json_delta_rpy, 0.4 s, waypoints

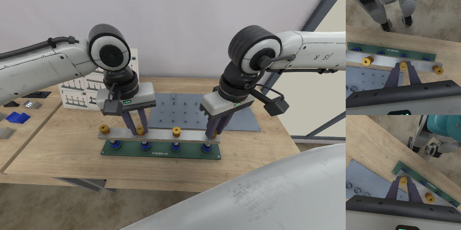R 302 -228 132, 0 0 -100, -8 100 0, 27. L 395 -1 132, 0 0 -100, 10 99 0, 27. Base. Head -20 50. Camera 142 -26 480, 61 -22 -76, -34 -94 0

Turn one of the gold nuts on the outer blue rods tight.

{"right": {"position": {"x": 0.2, "y": 0.4, "z": -2.0}, "rotation": {"roll": 0.3, "pitch": 0.1, "yaw": -49.3}, "grip": 0.11}, "left": {"position": {"x": 0.3, "y": 0.0, "z": -1.1}, "rotation": {"roll": 0.0, "pitch": 0.1, "yaw": -49.1}, "grip": 0.12}, "head": {"pan": 0.1, "tilt": 0.0}}
